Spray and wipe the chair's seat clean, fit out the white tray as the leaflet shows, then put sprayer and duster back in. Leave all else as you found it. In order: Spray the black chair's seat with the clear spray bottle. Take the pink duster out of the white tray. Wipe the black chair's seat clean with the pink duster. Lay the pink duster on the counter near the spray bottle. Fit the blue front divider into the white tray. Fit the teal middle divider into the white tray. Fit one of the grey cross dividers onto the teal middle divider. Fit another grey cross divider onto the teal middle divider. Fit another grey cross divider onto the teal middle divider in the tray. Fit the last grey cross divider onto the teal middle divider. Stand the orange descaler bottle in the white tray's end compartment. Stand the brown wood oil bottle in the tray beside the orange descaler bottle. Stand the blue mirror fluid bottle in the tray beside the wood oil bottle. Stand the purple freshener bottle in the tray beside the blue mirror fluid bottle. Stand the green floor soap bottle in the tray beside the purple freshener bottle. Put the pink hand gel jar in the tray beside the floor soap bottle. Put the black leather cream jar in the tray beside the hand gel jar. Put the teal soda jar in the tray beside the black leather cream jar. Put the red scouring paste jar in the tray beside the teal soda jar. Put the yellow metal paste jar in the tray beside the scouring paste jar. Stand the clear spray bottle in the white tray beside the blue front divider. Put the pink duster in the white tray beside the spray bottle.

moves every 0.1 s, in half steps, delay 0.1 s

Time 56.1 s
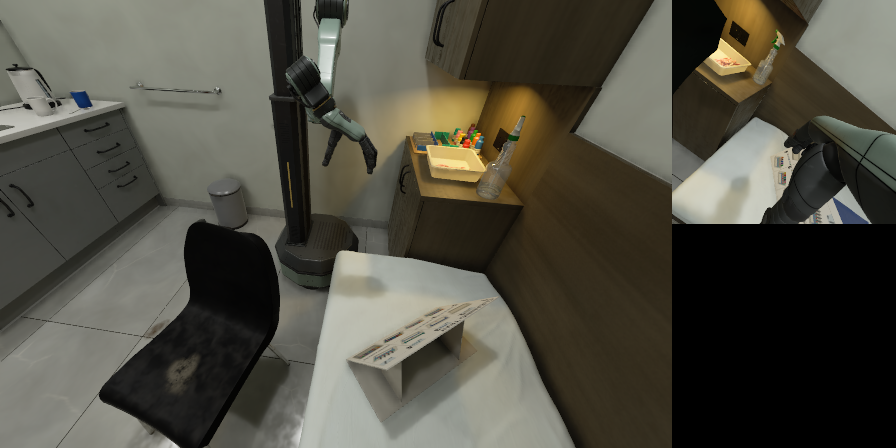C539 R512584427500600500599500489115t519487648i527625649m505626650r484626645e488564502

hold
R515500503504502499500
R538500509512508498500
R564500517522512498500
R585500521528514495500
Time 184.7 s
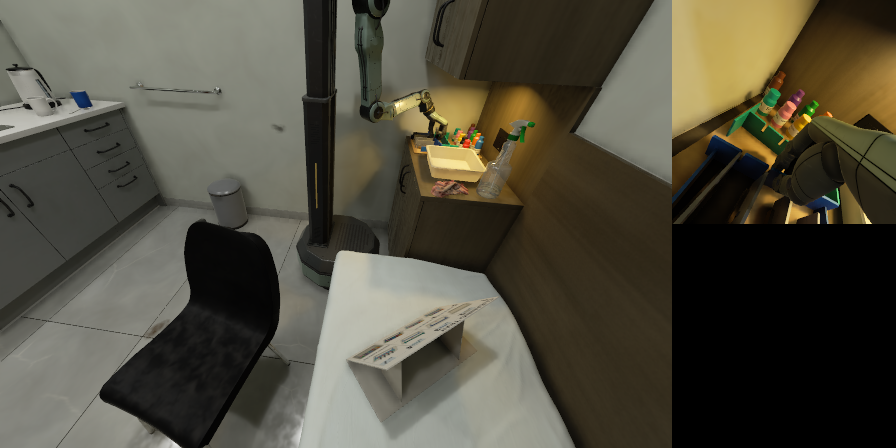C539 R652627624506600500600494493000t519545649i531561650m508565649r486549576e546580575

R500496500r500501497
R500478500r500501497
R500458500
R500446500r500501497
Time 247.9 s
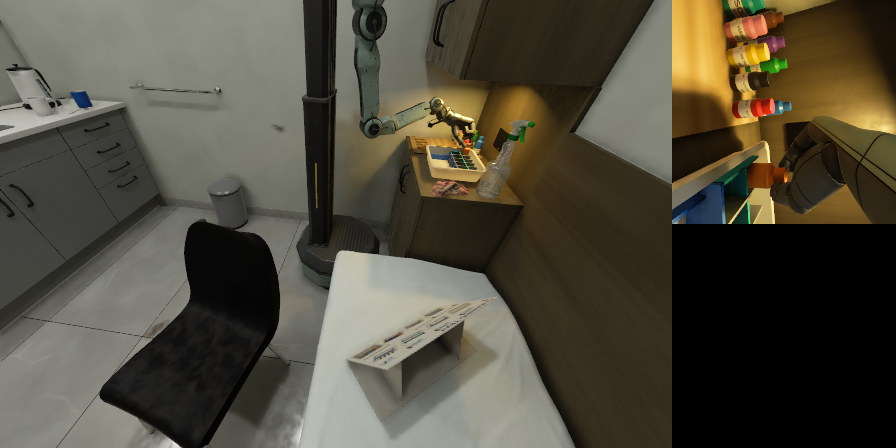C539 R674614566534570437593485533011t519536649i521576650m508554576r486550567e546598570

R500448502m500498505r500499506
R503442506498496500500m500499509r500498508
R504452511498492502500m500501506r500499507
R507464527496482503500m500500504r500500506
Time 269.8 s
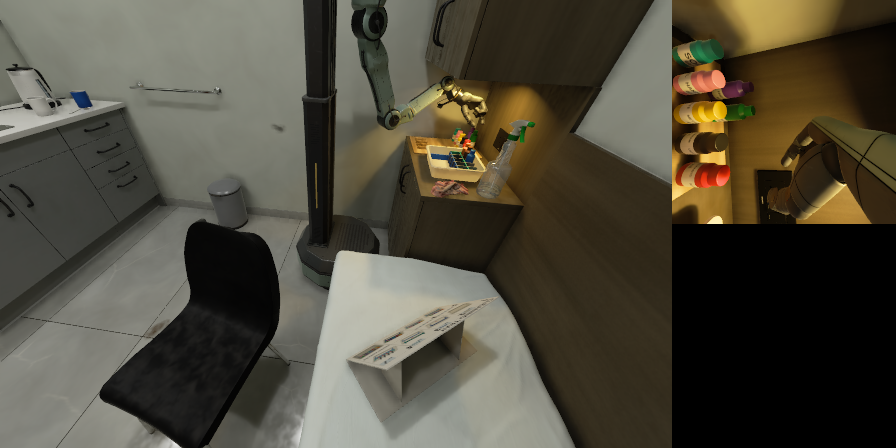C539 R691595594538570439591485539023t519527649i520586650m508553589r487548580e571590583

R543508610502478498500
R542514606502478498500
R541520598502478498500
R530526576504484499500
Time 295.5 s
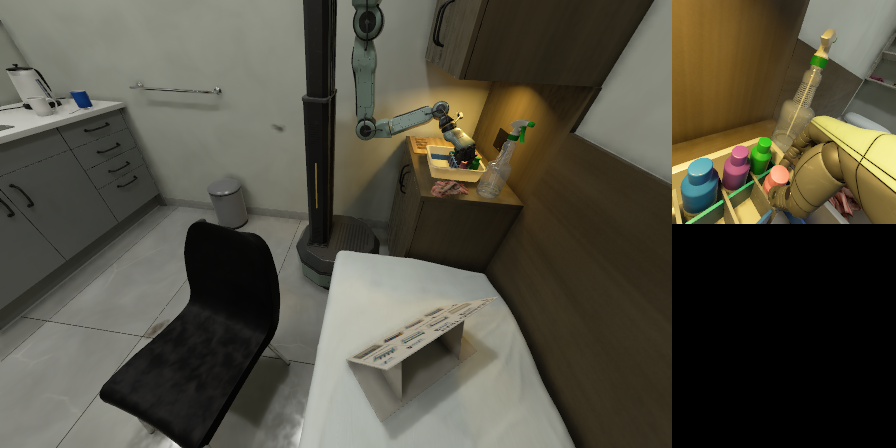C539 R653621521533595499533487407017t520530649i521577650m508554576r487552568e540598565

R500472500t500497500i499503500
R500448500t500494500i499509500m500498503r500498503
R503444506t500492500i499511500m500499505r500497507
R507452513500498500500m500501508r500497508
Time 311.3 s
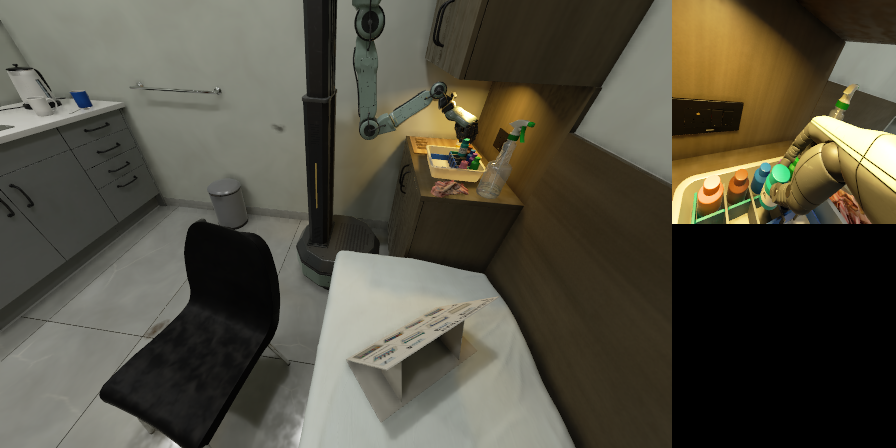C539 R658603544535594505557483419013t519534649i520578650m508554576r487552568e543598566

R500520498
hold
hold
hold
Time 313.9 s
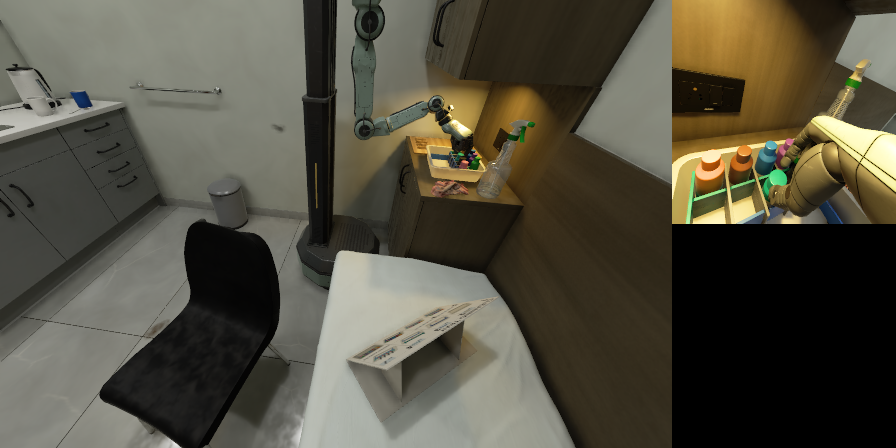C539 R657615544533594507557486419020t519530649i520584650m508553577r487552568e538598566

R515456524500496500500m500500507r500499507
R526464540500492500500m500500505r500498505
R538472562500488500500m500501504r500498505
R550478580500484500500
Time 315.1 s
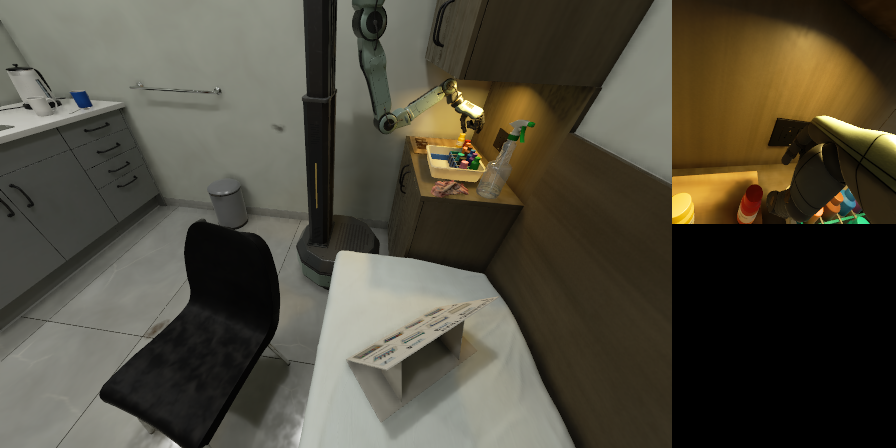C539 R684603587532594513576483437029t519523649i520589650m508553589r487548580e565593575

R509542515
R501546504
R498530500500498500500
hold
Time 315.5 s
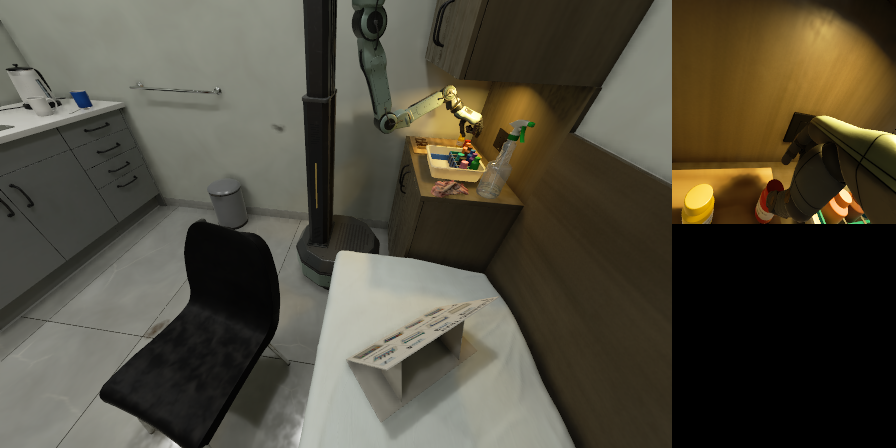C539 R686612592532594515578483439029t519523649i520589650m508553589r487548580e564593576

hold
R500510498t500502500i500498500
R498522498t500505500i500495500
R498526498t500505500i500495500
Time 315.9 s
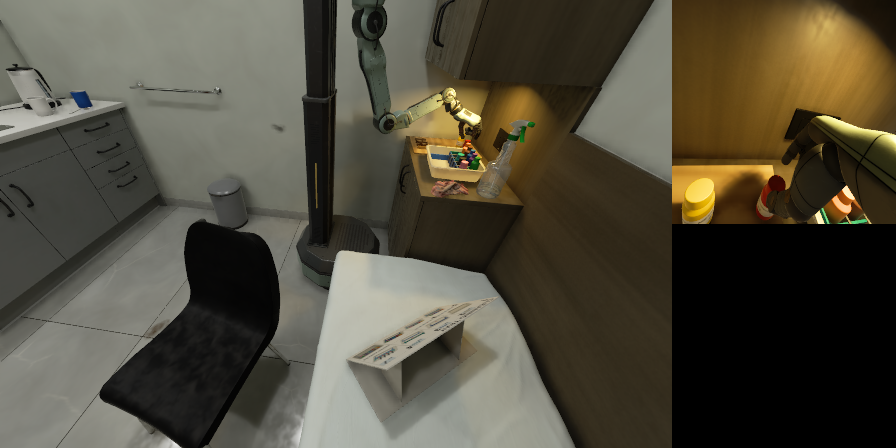C539 R686614592532594515578483440028t519524649i520589650m508553589r487548580e563593575

R500524498t500505500i500495500
R500518500t500504500i500494500
R500510500t500504500i501494500
Rt500504500i501494500
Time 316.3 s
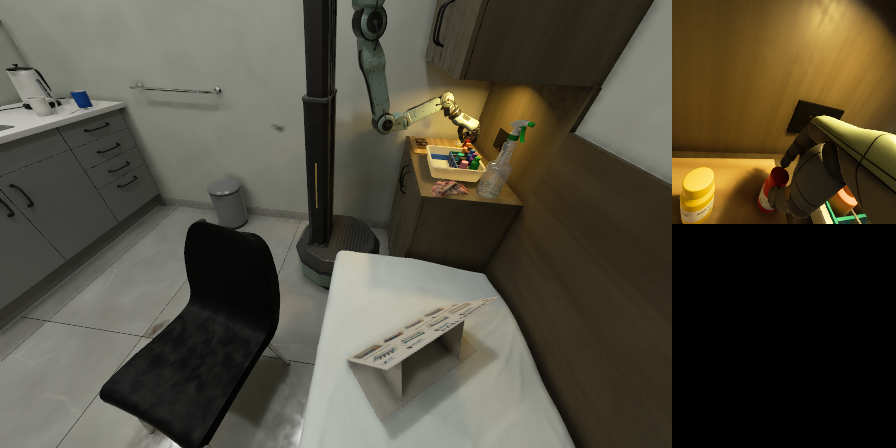C539 R686619592532594515578483440019t520529649i520583650m508553589r487548580e562594575

Rt500505500i501494500
Rt500501500i500498500
Rt500506498i500493498m500500499r500500499
Rt501512497i502488496m500500496r500500496
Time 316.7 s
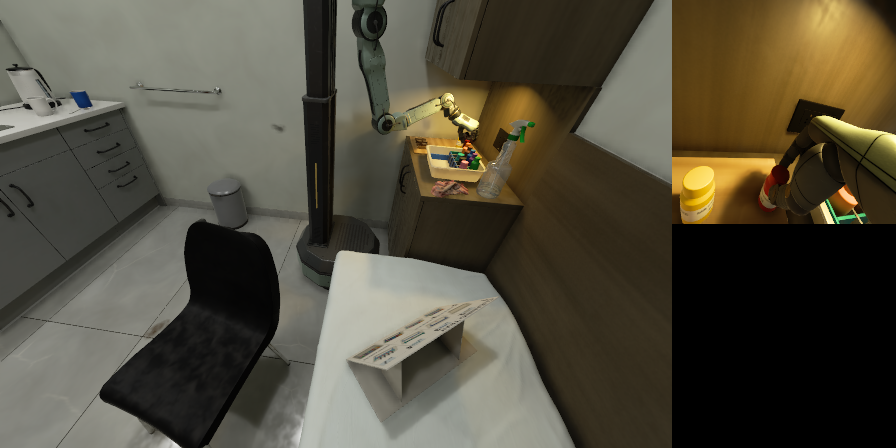C539 R686619591532594515578483440015t520532649i521579651m508553589r487548580e562594575

Rt501516495i502485495
Rt501516496m500500496r500500496
Rt501516496i502486496m500500496r500500497
R500496500m500500496r500500497
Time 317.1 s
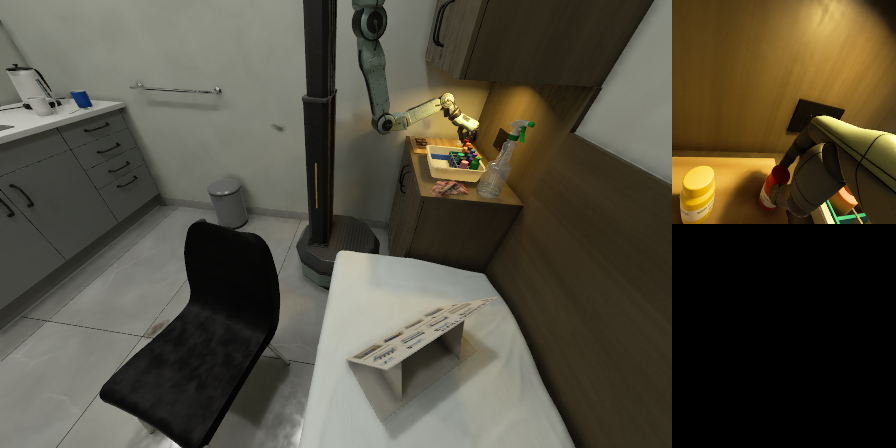C539 R686619592532594515578483440013t520533648i521577650m508553585r487548575e562594575

R500476500m500500496r500500497
R498454498500500498500m500500496r500501497
R490450488502502498500
R477454476502504498500t502516496m500500497r500501497
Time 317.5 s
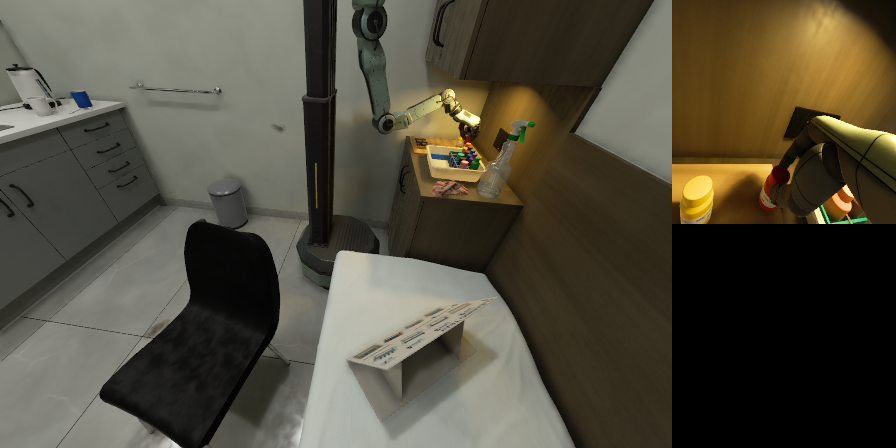C539 R686613591533593515578482440013t519532648i521577650m508553579r487549571e562593575

R457454467497506496500m500501497
R440452462493510497500
R428460461491516498500r500502499
R425472457491520498500
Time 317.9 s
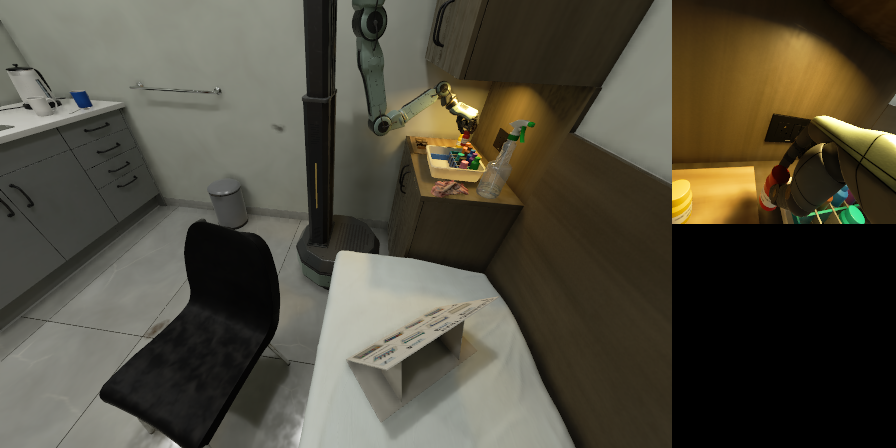C539 R675603583536593510573479436014t519532648i521577650m508554576r487550569e557595573

R436486449494522501500
R449496436496522503500
R465504419503520504500
R477508409507518505500
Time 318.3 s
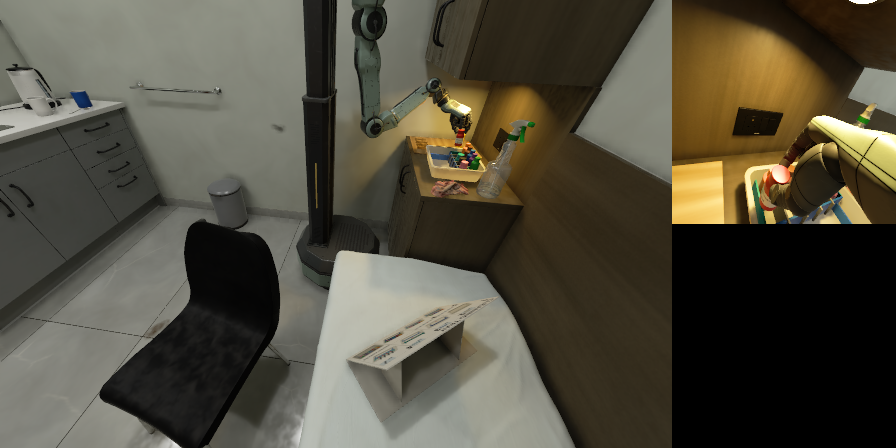C539 R662600571537593502563477426014t519532648i521577650m508554576r487551568e547597571

R487508419509514502500
R495510440506510501500
R500522467
R502530489500502502500
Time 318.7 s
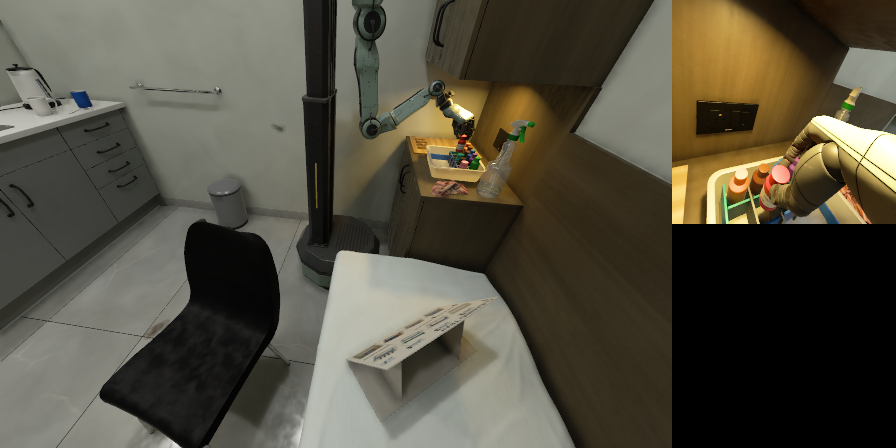C539 R660602555535593504556482419014t519532648i521577650m508554576r487551568e545598568

R500520498
R500506500
R500500500500500498500
hold
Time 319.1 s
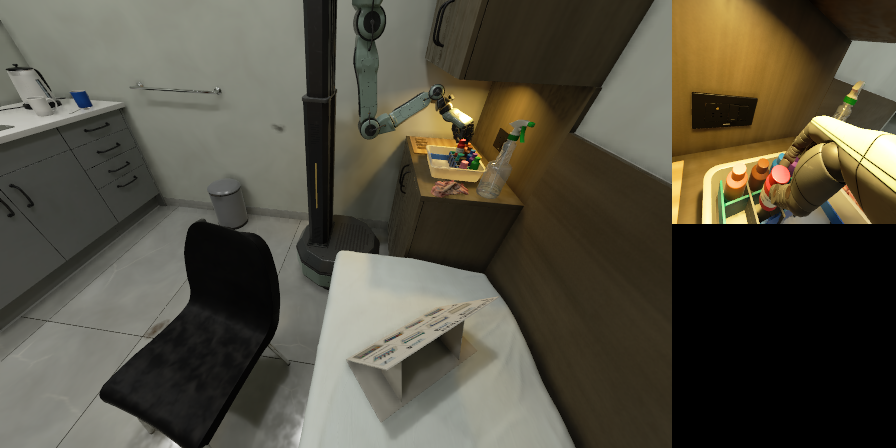C539 R660606554535594504556483419014t519532648i521577650m508554576r487551568e543598567

hold
R502500502505500503500
R502504502507500507500
R502520500505500505500
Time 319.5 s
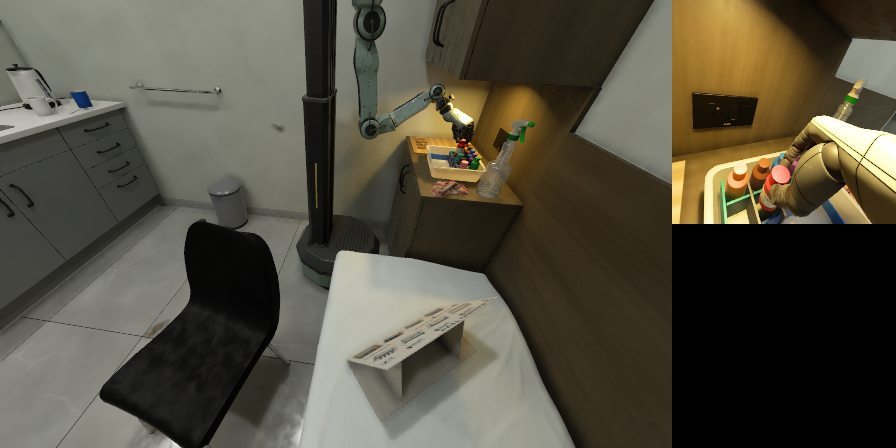C539 R660606555534594506556485418014t519532648i521577650m508554576r487551568e543598567

R500538498
R498546498
R498542500
R500538500
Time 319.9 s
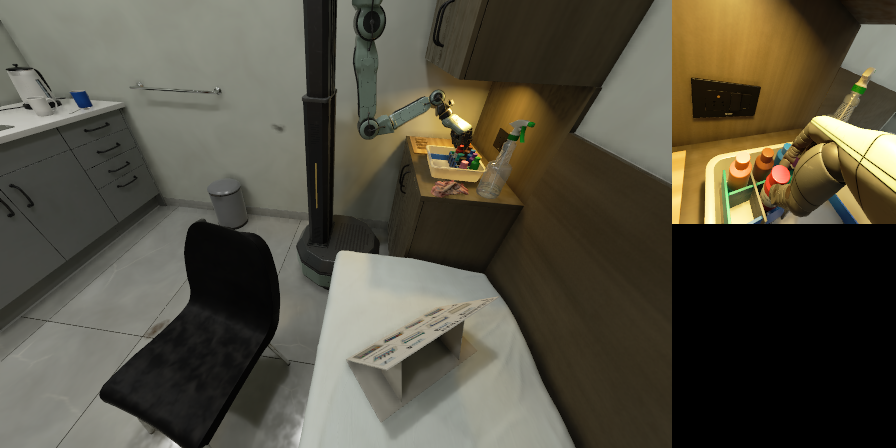C539 R660615555532594508556487418014t519532648i521577650m508554576r487551568e542598567

R500532500
R500518500
hold
hold
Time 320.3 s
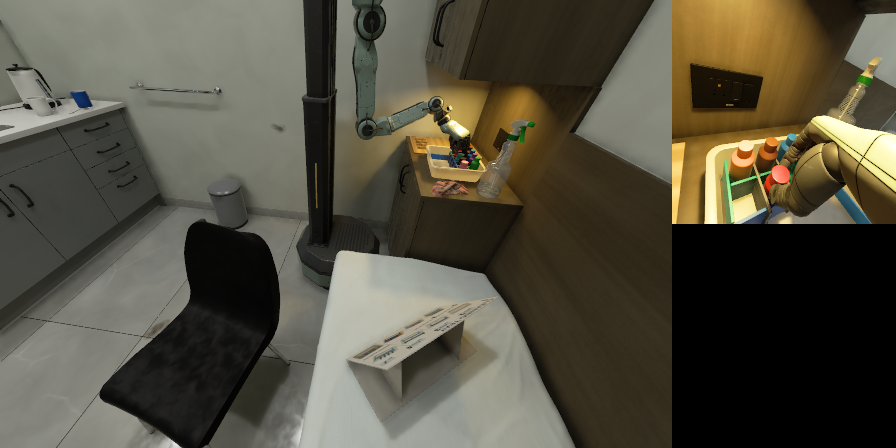C539 R660620555532594508556487418014t519532648i521577650m508554576r487551568e539598567

Rt502512497i501490497r500500499
R498500502t501504499i501496499r500500499
Rt500499500i500501500r500500501
Rr500500501
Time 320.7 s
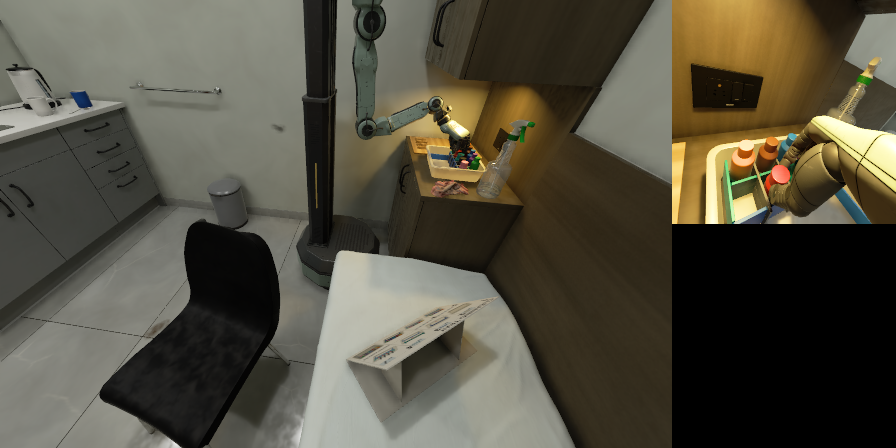C539 R660620555532594507556487418015t520532649i521577650m508554576r487551567e539598567

Rt500499500i500501500
R500494500
R500472500t500497500i500503500
R500452500t500494500i499507500m500499504r500499503
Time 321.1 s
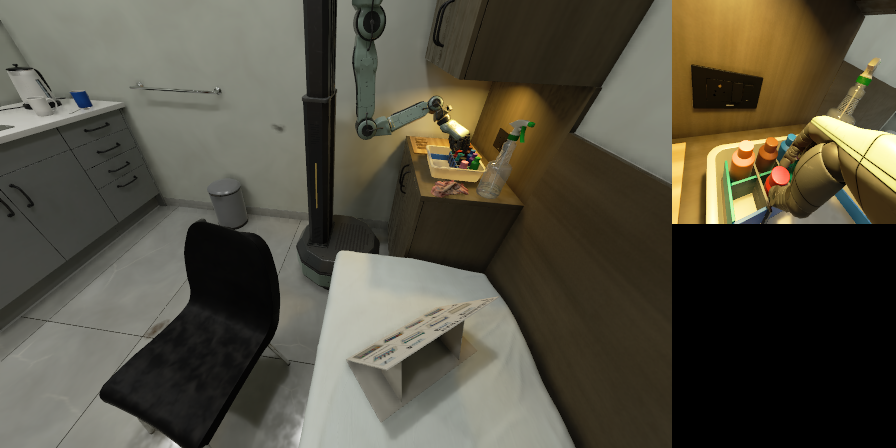C539 R660619555532594507556487418017t520530649i521579650m508554576r487551568e539598567

R503446504t500493500i499509500m500500507r500499506
R504452509500498500500i499507500m500500507r500499506
R513460526500496500500m499500507r500499506
R523464545500494500500m499499506r500498505
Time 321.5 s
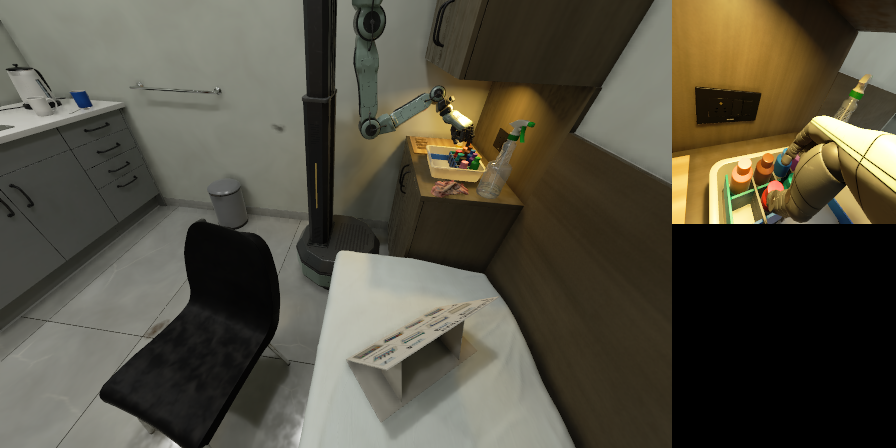C539 R660608557533594508557487419028t519524649i520588650m508554583r487550574e544598567

R531472569498490500500m500499505r500498504
R541478588498486500500
R547482597500486498500m500500502r500500501
R547488601500486498500r500500501
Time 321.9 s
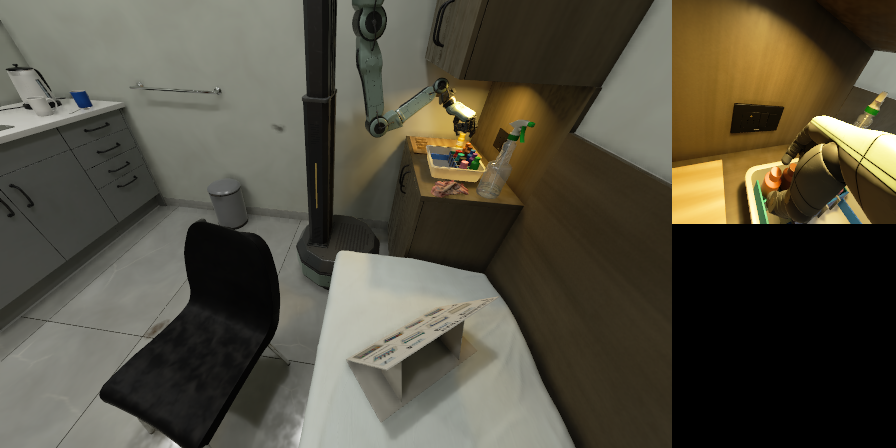C539 R668602573532594509563486424029t519523649i520589650m508552589r487548579e553596571

R546494603500484498500
R546496603500484498500
R547500601500484498500
R547506599500484498500
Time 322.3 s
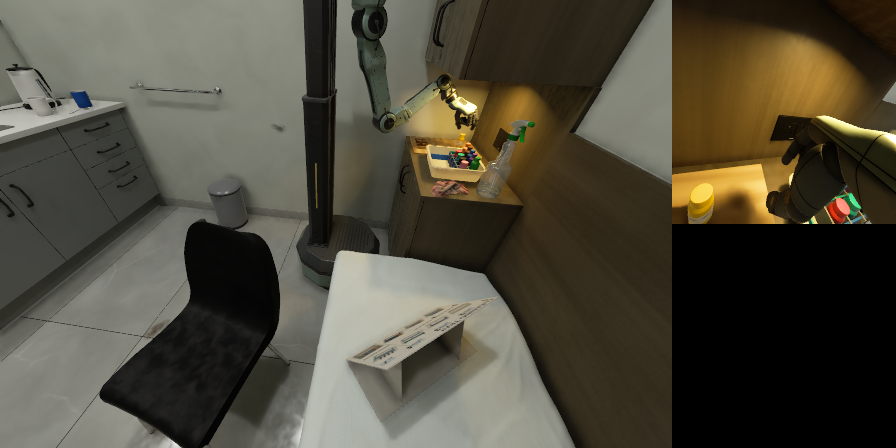C539 R679601596532594511571484431029t519523649i520589650m508552589r487548580e563593578

R544512592500486498500
R537518580500488498500
R527526558502492498500
R517532536502494498500
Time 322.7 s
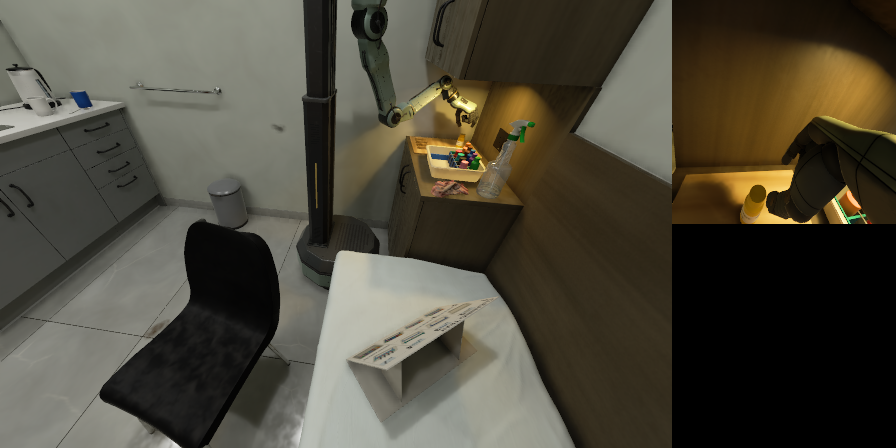C539 R688604615531594513577483439029t519523649i520589650m508552589r487548580e572588586

R507540517
R503544504
R500528498
R500508498
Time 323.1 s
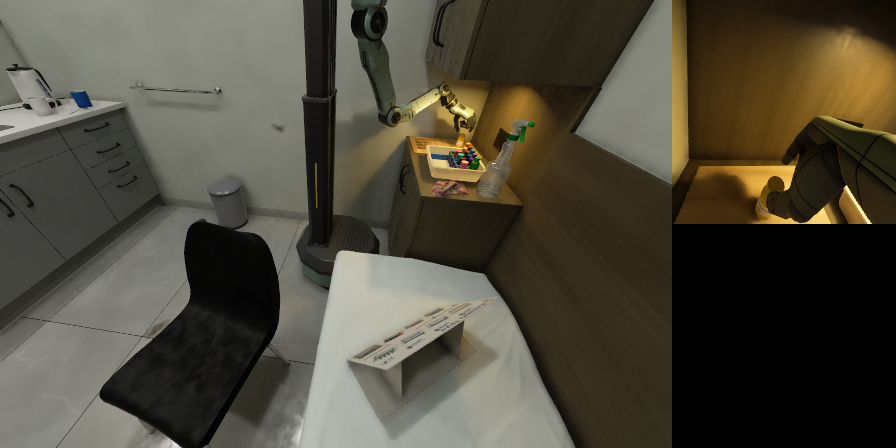C539 R689613619532594514578483440029t519523649i520589650m508552589r487548580e572588587

hold
hold
R500512498t500504500i500497500
R502524498t500505500i500495500
R502528498t500505500
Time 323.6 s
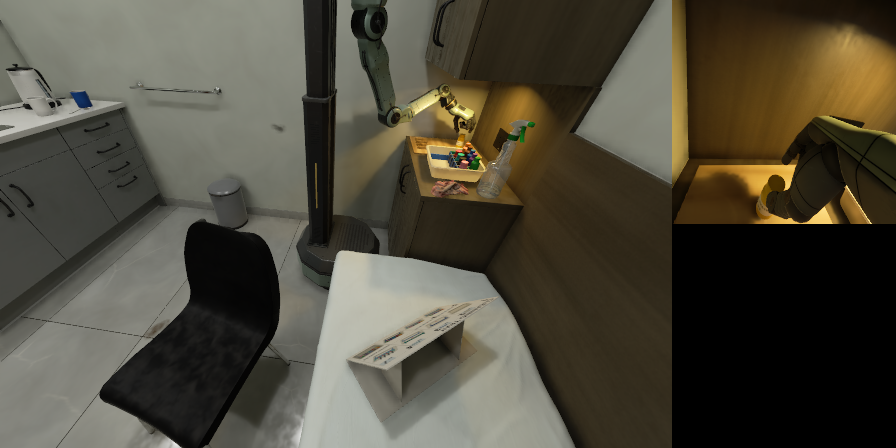C539 R689614619532594515578483440028t519523649i520589650m508552589r487548580e571589587

R500524498t500504500i500495500
R498518498t500504500i500495500
R500510500t500504500i501495500
Rt500504500i501495500
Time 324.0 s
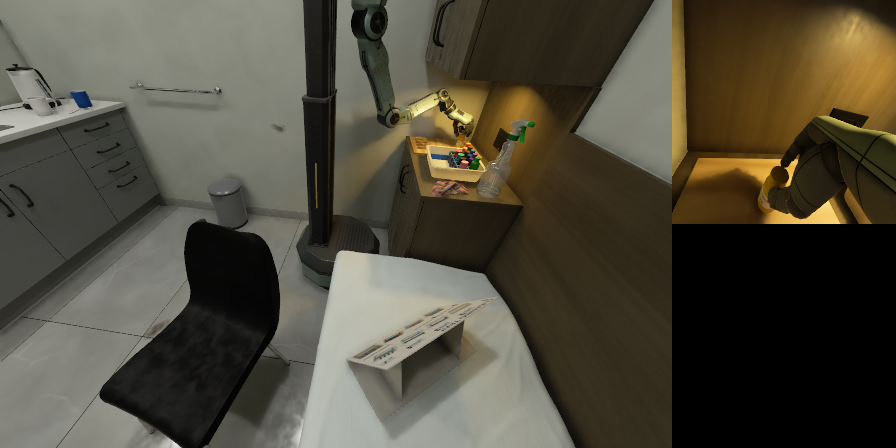C539 R689619618532594515578483440019t520529649i520583650m508552589r487548580e570589586

Rt500504500i501495500
Rt500499500i500495500
Rt500504499i500495499m500500499r500500499
Rt501511497i501490497m500500496r500500497
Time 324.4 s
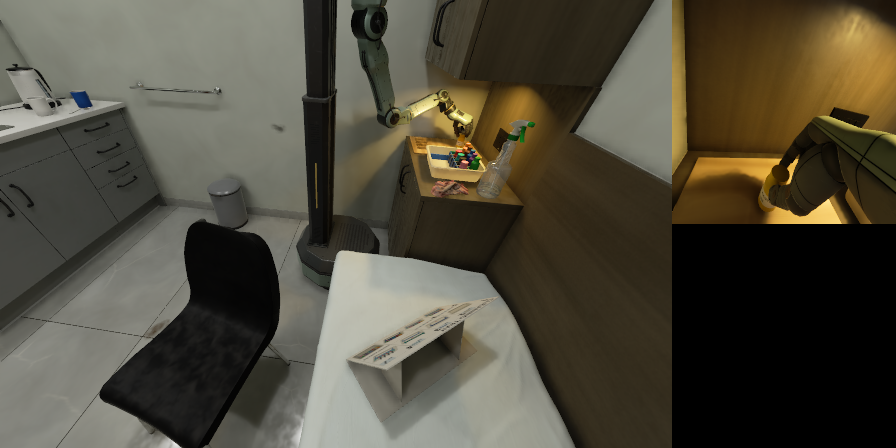C539 R690619618532594515578483440015t520531649i521578651m508552590r487548580e570589586

Rt501517496i502487496r500500496
Rm500500496
Rt501516496i502486496m500500496r500500496
R500496500m500500496
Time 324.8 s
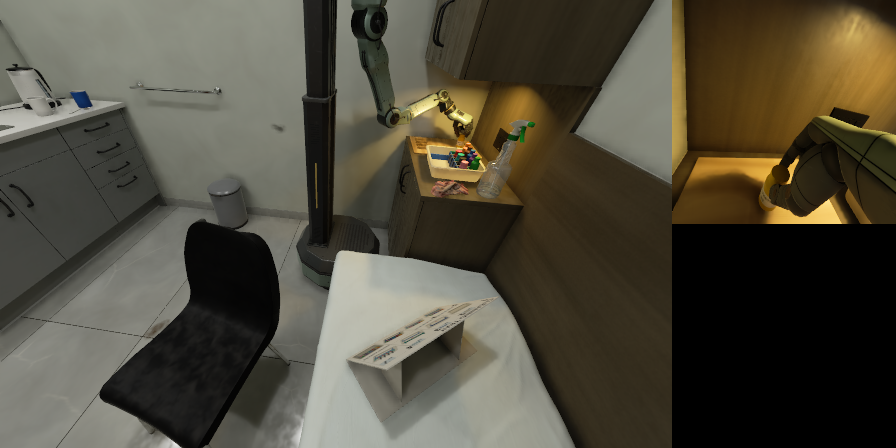C539 R690619618532594515578483440013t519533648i521577650m508553585r487548576e570589586

R500478500m500500496r500500497
R500458498t502516496m500500496r500501497
R495458485500502500500
R490470467500504502500m500500497r500501497
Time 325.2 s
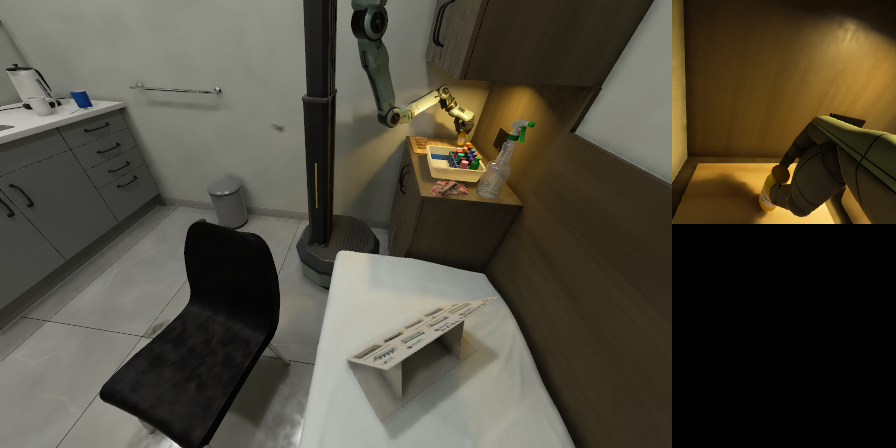C539 R689614618532594515578483440013t519533648i521577650m508553580r487549572e571589586

R477472441502508502500m500501497r500501497
R465468419502512502500
R452468405503516504500
R443468401501516504500m500501499r499502499
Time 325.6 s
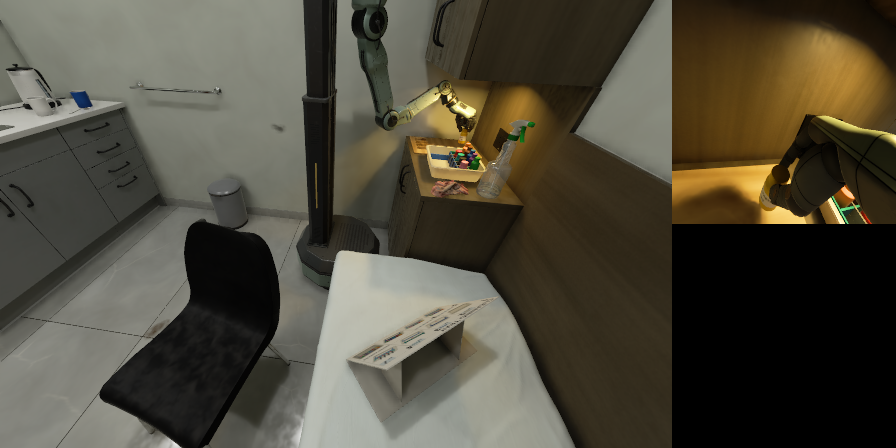C539 R683607604532594514574485434014t519533648i521577650m508554577r487550568e567591582

R435472402500516502500
R431478403498518502500
R435486404496518501500
R444492407496518499500
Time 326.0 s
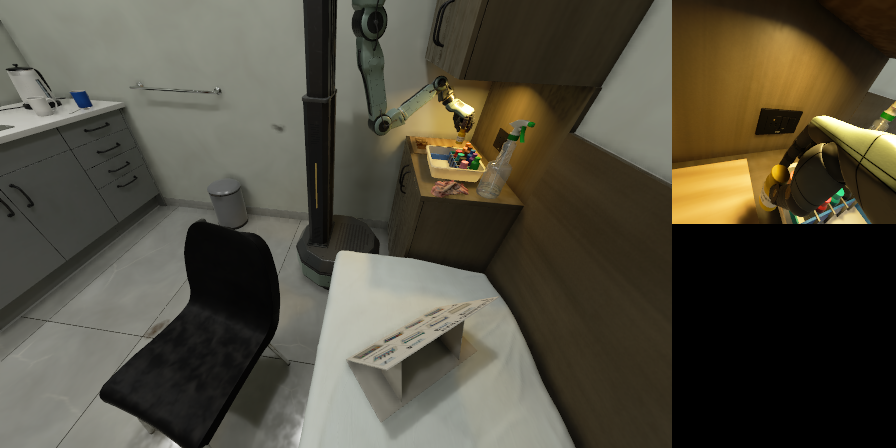C539 R669601582532594510565486425014t519533648i521577650m508554576r486552567e557595575

R463500421496516499500
R481510442496512499500
R492524469498508498500
R500532488
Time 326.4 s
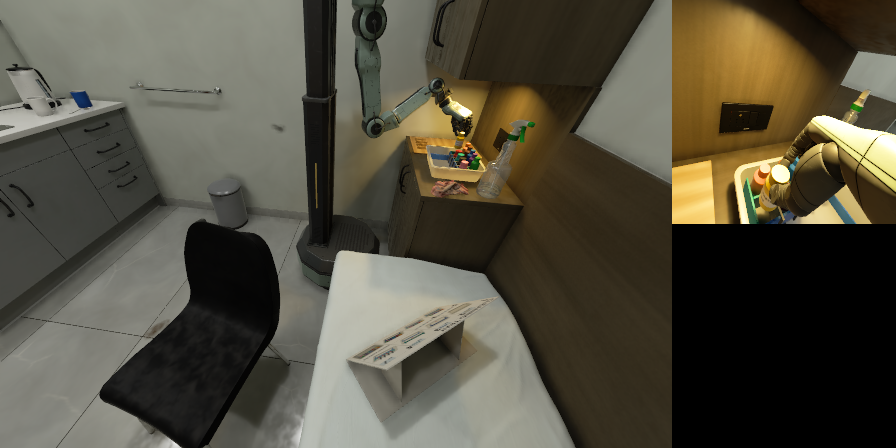C539 R662602566535594505557483420014t519533648i521577650m508555576r486552568e549597570

R500522498
R500506500
hold
hold
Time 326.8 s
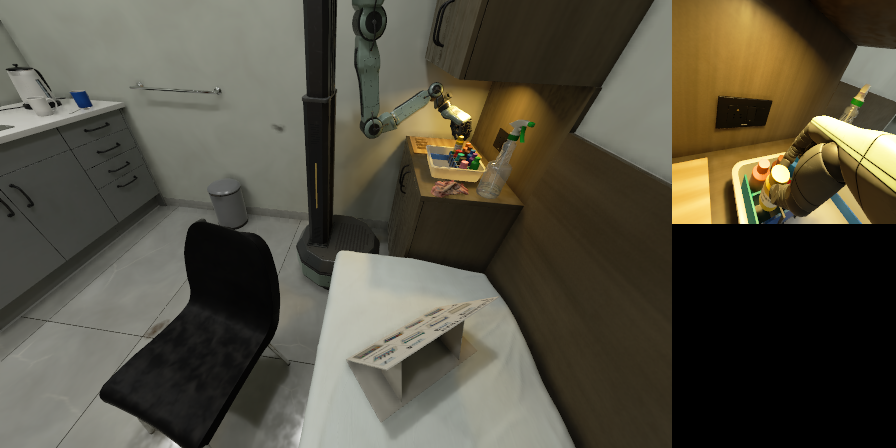C539 R662606566535594504556483419014t519533648i521577650m508555576r486552568e546597569

R500502500503500504500
R500508502505500505500
R500524502
R500538500
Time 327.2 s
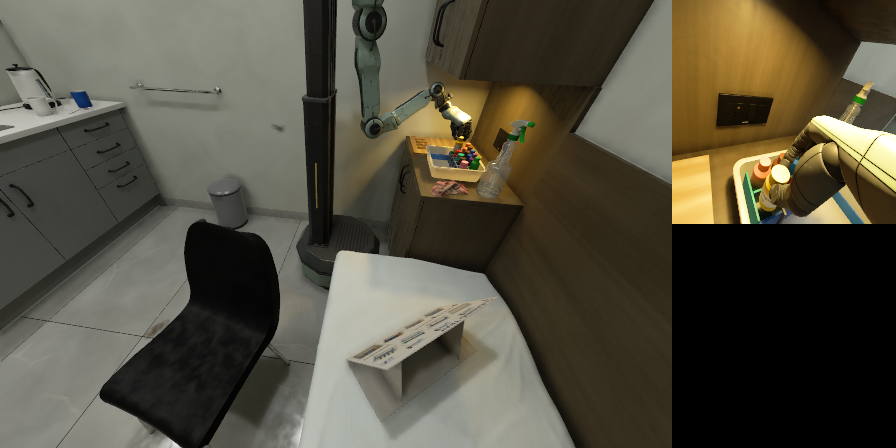C539 R662607566533594506556486419014t519533648i521577650m508555576r486552568e547597570

R498544498
R498544498
R500538500
R500532500
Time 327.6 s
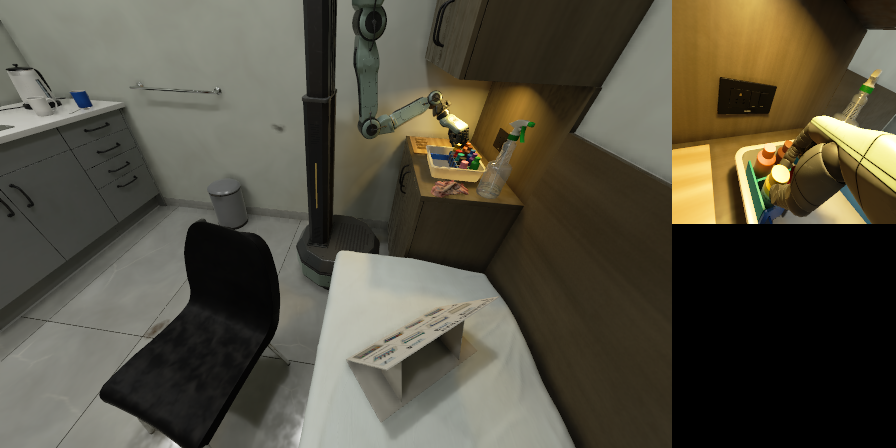C539 R662617566533594506556486419014t519533648i521577650m508555576r486552568e543598569

R500518500502500500500
hold
hold
Rt502512497i502490497
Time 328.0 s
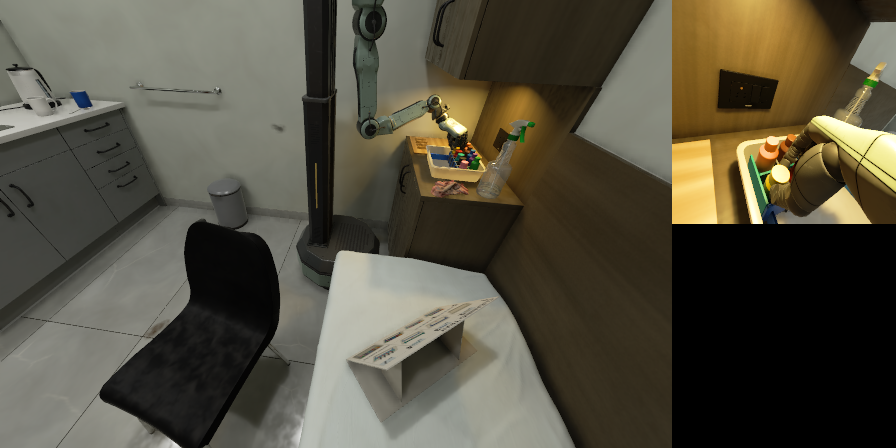C539 R662620566533594507556486419014t519533648i521577650m508555576r486552568e542598568

R498500502t501504499i501496499
Rt500499500i500501500
hold
Rt500499500
R500494500i500501500
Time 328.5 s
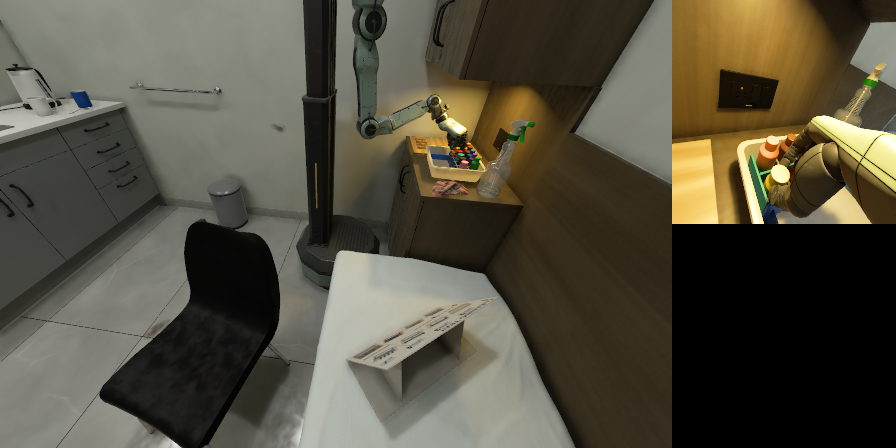C539 R662620566533594507556486419017t519531649i521579650m508555576r486552568e542598568

R500474500t500497500i499503500
R500450500t500493500i499508500m500499504r500499503
R500434500t500492500i499510500m500498508r500499506
R500432500t500495500i499507500m500498509r500499506
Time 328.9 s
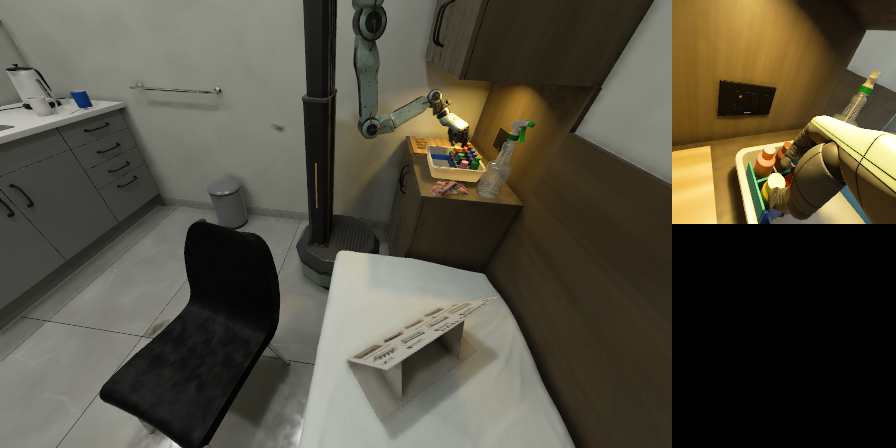C539 R661613566533594507556486419023t519526649i520584650m508554578r486551569e544598569

R500458500m500499508r501499507
Rm500500506r501499505
Rm500500503r501498505
Rm500500502
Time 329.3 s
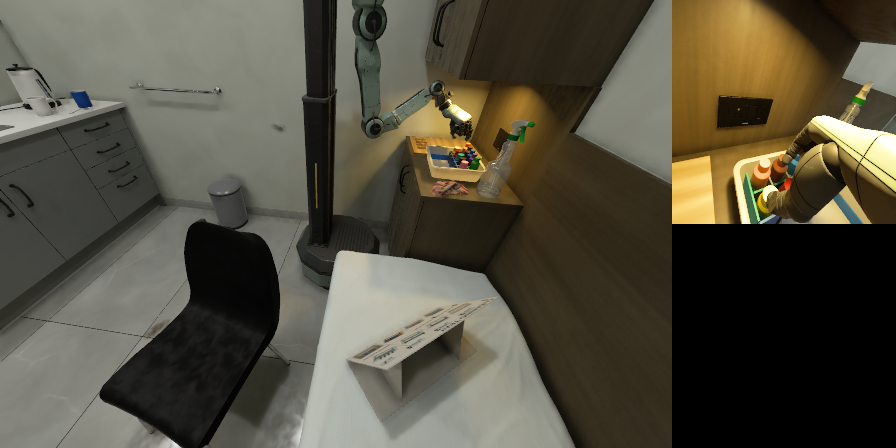C539 R662605566533594507556486419029t519523649i519589650m508552588r487550577e548597570

Rr500499502
Rt500496501i501505501m499501505r500500502
Rt500486502i501513502m498506527r499498515
Rt500474501i503526501m497533552r498512545
Rt501471498i506528498m498560552r496555563
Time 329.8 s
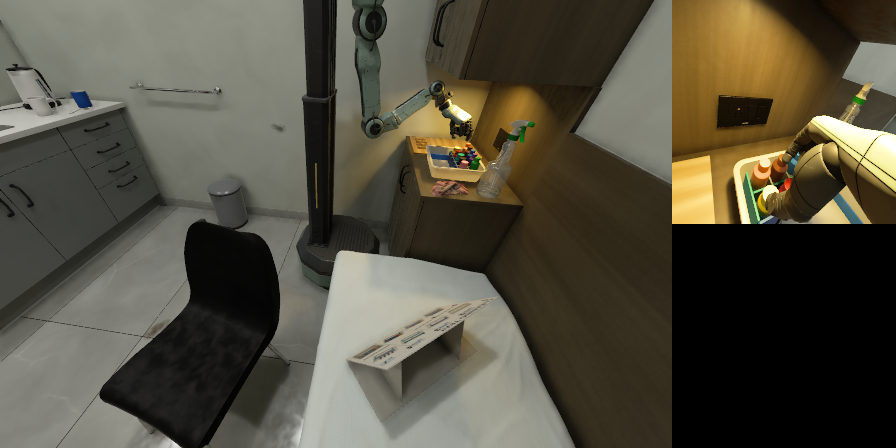C539 R662605566533594507556486419037t519518650i520595651m507552597r487547583e548597570

Rt501478497i503520497m499560532r498575548
Ri505510497m499539509r499556521
Rt500495499i503504499m500519501r501525501
Rm500511500r500513498
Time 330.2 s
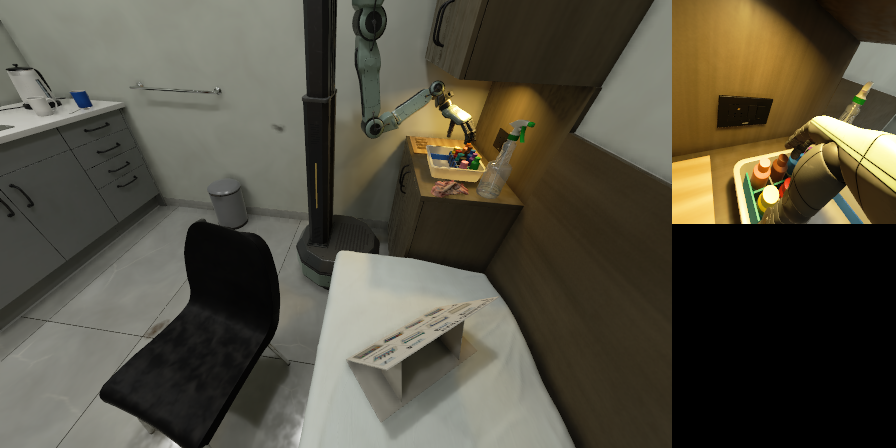C539 R662605566533594507556486419112t520488648i525624649m505615650r484614648e548597570

Rm500506500
R499498494t500502501i500495501m500497500r500502499
R496492468507498493500t500505501i500491501m500492500r500493499
R491488443515494485500t500508501i500489501m500489500r500489500
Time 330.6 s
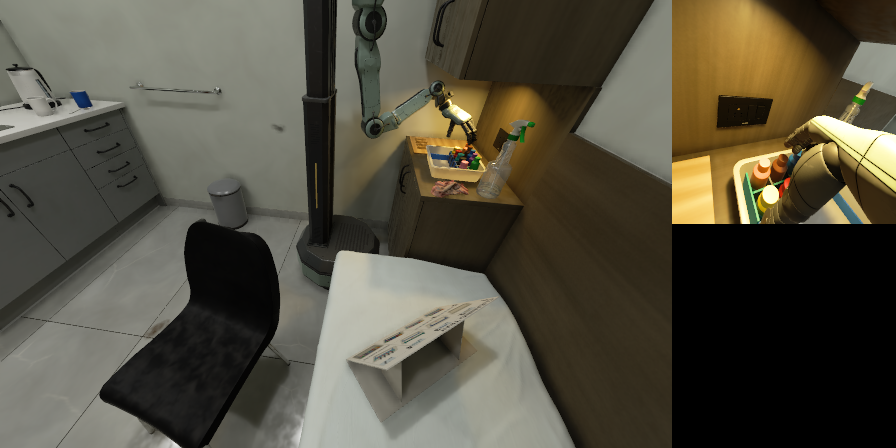C539 R661605566533594507556486419115t520487648i527624649m505624650r484625646e548597570

R486484427519494482500t500511501i500490500m500489500r500489500
R484482424519494482500t500510501i500490500m500489500r500490500
R484484426519494480500t500507500i500490500m500489500r500489500
R486486427517496481500t500504499i500489500m500489500r500489500
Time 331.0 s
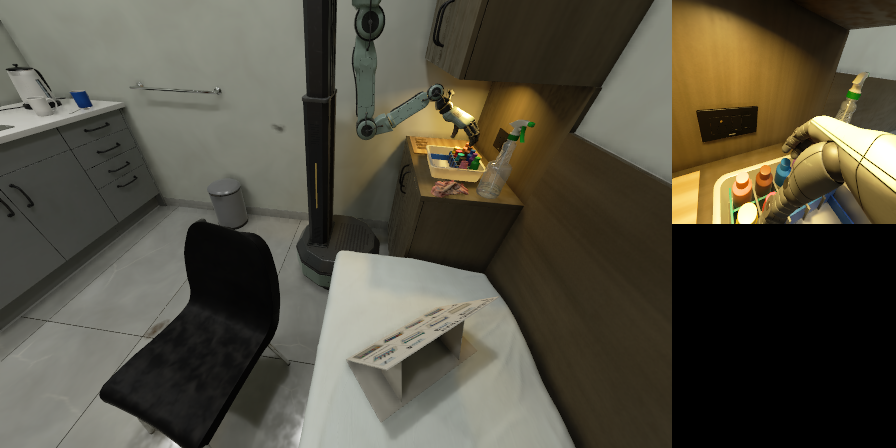C539 R659602552543588521559490420093t520498650i527610650m505610650r484611646e539598566

R486486427517498481500t499503498i500496500m500495500r500495500
R484486426517498481500t499506499i500496500m500495500r500495500
R484488426519498480500t500509500i500497500
R484488426518498478500t500505500i500501500m500499500
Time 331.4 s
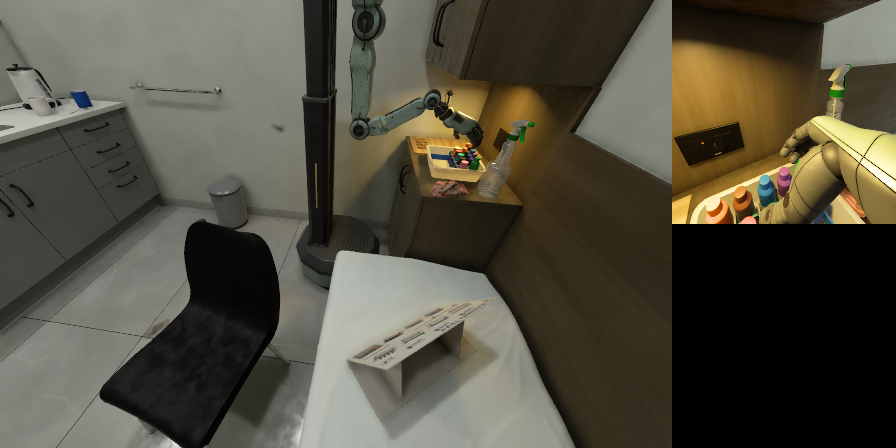C539 R657598536554577534560492421077t519505649i527601650m505601650r484602646e533599566

R484488424518498478500t500504500i500497500m500498500
R483490420518500478500t500501500i500499500m500499500
R484490413520500476500t500504500
R485490407522500474500t500506500i500498500m500498500
